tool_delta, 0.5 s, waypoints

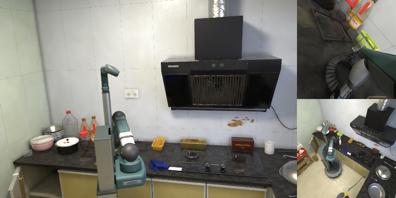R -366 1028 2110, 0 100 1, -30 -1 96, 96, tips 15 -22 117, 21 111 122, 4 110 124. Base. Camera 1041, -1 23 97, 100 5 0

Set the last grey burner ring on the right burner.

R500500497501500500500t500530507i500477506m500489502 B500500500
